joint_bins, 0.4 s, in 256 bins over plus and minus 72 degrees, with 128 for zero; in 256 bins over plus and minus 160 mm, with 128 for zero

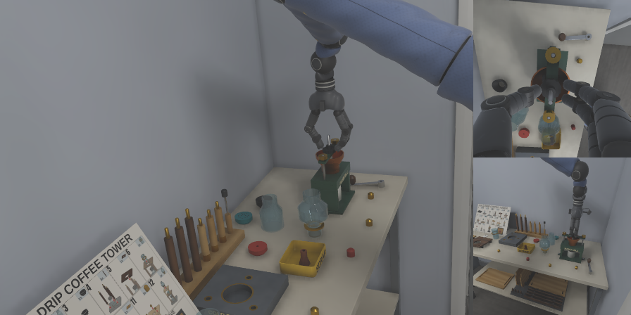R joints 123 27 104 99 56 24 -17, 393 -908 992, -1 0 -100, -93 37 1, 39, tips 0 -32 177, 15 29 178, -15 30 178. Torso joints 685. Base. Camera 506 687 1620, 11 -92 -37, -99 -6 -13

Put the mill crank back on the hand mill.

131 127 126 128 128 131 128 66 128 128 128 128 128 128 128 128 128 128 128 128 128
